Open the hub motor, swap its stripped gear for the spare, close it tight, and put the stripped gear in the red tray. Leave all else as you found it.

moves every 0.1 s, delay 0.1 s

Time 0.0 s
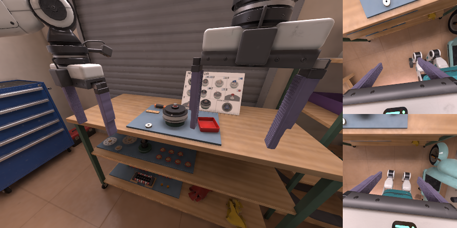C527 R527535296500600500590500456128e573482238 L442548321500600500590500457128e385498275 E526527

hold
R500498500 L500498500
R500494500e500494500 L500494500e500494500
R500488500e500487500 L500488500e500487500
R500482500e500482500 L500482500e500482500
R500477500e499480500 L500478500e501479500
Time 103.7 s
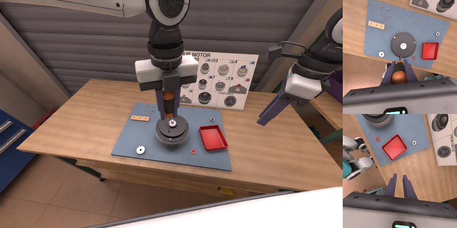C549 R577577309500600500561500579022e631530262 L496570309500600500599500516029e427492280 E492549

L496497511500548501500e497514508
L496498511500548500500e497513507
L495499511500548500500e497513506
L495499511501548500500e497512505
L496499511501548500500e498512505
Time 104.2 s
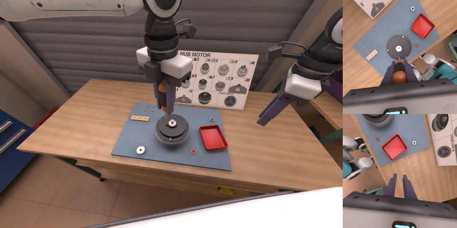C549 R577577309500600500561501579022e631530262 L494568315500600500573500431029e425500284 E492549

L496499511500549501500e499512505
L496500511500548501500e500511505
L496500511500548500500e499510504
L496500511500548500500e499509503
L495500511501548500500e499509503
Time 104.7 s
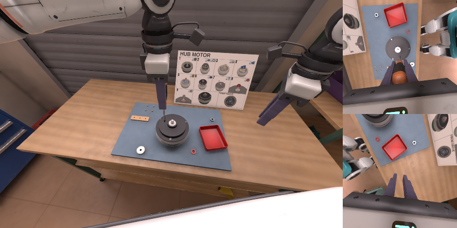C549 R576577309500600500561500579022e631530262 L491568321500600499488499401029e425506287 E492549

L496501510501549500500e500509503
L495502511500548500500e501508503
L496502511500548500500
L496503511501548500500
L496504510501548500500
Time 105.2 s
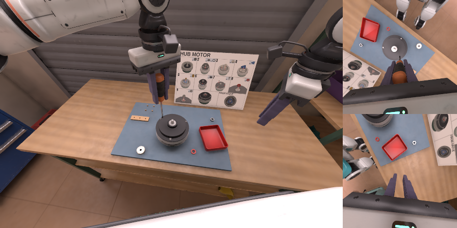C549 R577577309500600500561500579022e631530262 L489569327500600500413500450029e425511288 E492549

L496505509500548501500e501508502
L496506508500548501500e501504501
L497509507500547500500e499506501
L498511505501540500500
L499511503501530500500
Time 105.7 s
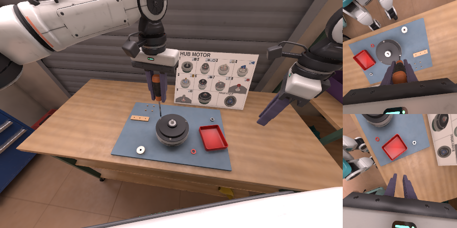C549 R577577309500600500561501579022e631530262 L487573332500600500407500537029e425516290 E492549

L500507500500517500500
L500502500
hold
L500500500500500500500
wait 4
L500501499
L501503499
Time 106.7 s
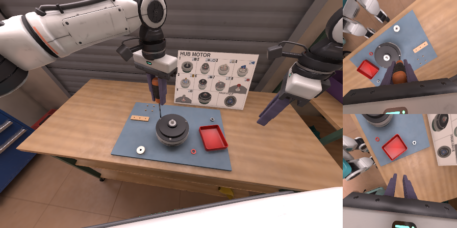C549 R577577309500600500561501579022e631530262 L487576332500600500417500556029e425518290 E492549

L500504500
L500503500
L500503500
L500503500
L500502500
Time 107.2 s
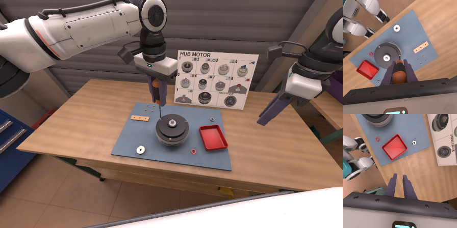C549 R577577309500600500561501579022e631530262 L487578332500600500417500556029e425519290 E492549

hold
hold
L499501500499477500500
L499501501500453500500e500496499
L499501500500445500500
L499500500500444500500e500495499
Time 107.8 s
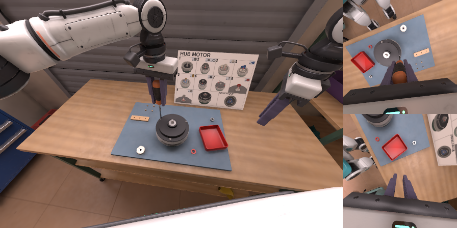C549 R577577309500600500561501579022e631530262 L487578332500600500403500524029e425519290 E492549

L499500500500444500500
L500500500500444500500e501494499
L500500500500444500500
L500500500500444500500
L500500500500444500500e500493498
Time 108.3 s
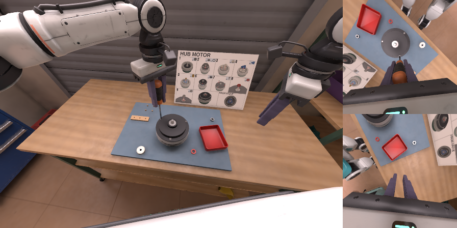C549 R577577309500600500561501579022e631530262 L487578332500600500433500426029e424516290 E492549

L500500500500444500500
L500500500500444500500
L500500500500448500500e501493498
L500500500500468500500
hold
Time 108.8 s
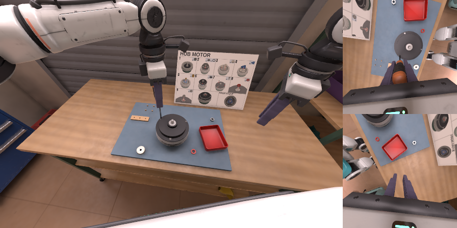C549 R577577309500600499561501579022e631530262 L487578332500600500532500405029e425513289 E492549

hold
hold
L500500500501476500500
L500501499501452500500e501493499
L500501500500445500500
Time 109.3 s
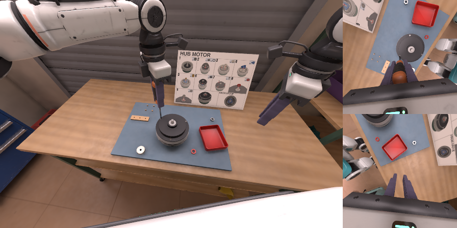C549 R577576309500600500561501579022e631529262 L487578331500600500562500422029e425511289 E492549

L500501500500444500500
L500501500500444500500e503492498
L500501500500444500500
L500501500500444500500e503491497
L500501500500445500500
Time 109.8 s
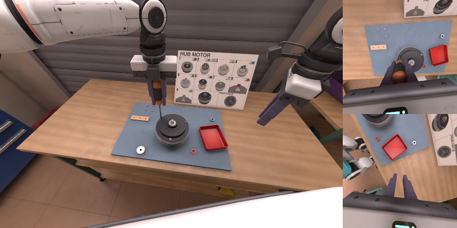C549 R577577309500600500561501579022e631530262 L487578331500600500600500506029e426508288 E492549

L500501501500444500500e504491497
L500501501500444500500
L500501501500444500500e505490497
L500501500500448500500
L500501500500468500500
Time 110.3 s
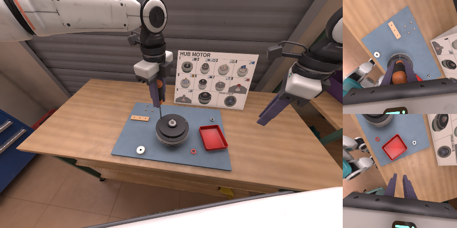C549 R576577309500600500561500579022e631530262 L487578332500600500542500591029e428503286 E492549

hold
hold
L500501500500500500500
hold
hold
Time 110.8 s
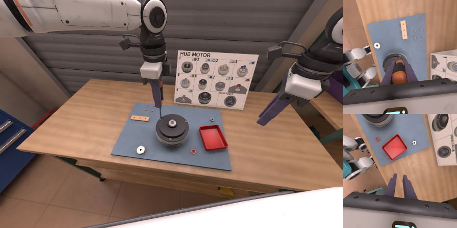C549 R577577309500600500561501579022e631530262 L487578332500600500514500599029e428502286 E492549

L500499500
L500498500500505500500
L500497500500525500500
L500498500500547500500e498506502
L500500500500556501500
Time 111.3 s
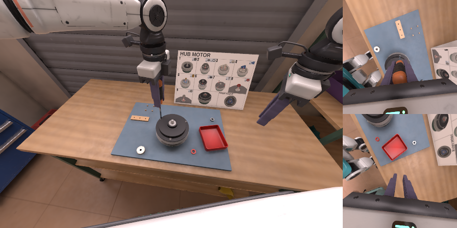C549 R577577309500600500561501579022e631530262 L487577332500600500540500592029e428503286 E492549

L500500499500557501500
L499500499500557500500e496508503
L499499500500557500500
L500499500500558501500
L500500500500558501500e499508503
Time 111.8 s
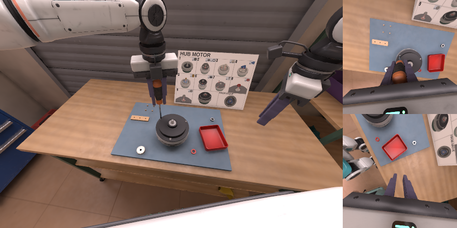C549 R577577309500600500561500579022e631530262 L487577331500600500600500506029e426508287 E492549

L500500500500557500500
L499500500500557500500e497506501
L499500501500558501500
L500499501500558501500
L500500500500558500500e500505502
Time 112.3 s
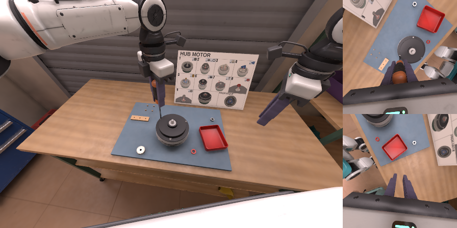C549 R577577309500600500561501579022e631530262 L487577332500600500550500413029e425512289 E492549

L500500500500558500500
L500500501500557500500
L500500501500557500500e501505502
L500500501500558500500
L501500500501558500500
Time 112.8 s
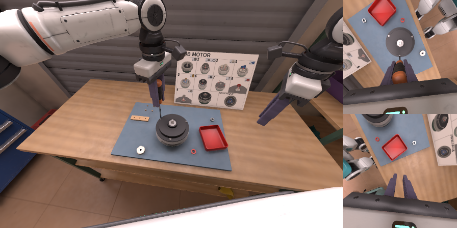C549 R577577309500600500561501579022e631530262 L487577332500600500445500417029e425516290 E492549

L501500500501558500500e499505501
L500500500500558501500
L500500500500558501500e502501501
L501501500500554500500
L500501500500533500500
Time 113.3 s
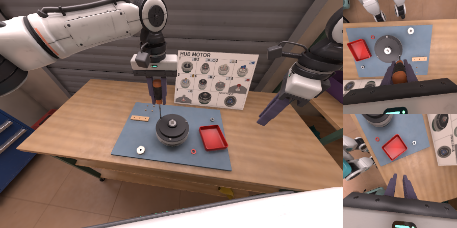C549 R576577309500600500561501579022e631530262 L487577332500600500401500513029e425518290 E492549

L500502500500507500500
L500502500500477500500
L500501500500453500500e500496499
L499501500500444500500
L499501500500443500500e500495499
